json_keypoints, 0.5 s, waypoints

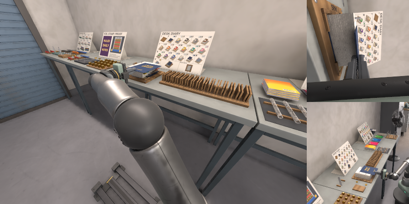R 644 160 72, 71 -71 0, 0 0 100, 2. Base. Head -9 34. Camera 20 137 255, 82 -12 -56, -15 -99 0
{"arm": {"points": [559.7, 245.0, 72.2, 644.5, 160.1, 61.1, 644.5, 160.0, 83.1]}, "base": [0.0, 0.0, 0.000], "head": [-0.151, 0.594]}

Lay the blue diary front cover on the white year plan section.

{"arm": {"points": [563.5, 244.6, 92.0, 648.2, 159.6, 81.8, 648.2, 159.6, 101.8]}, "base": [0.1, 0.1, 0.000]}
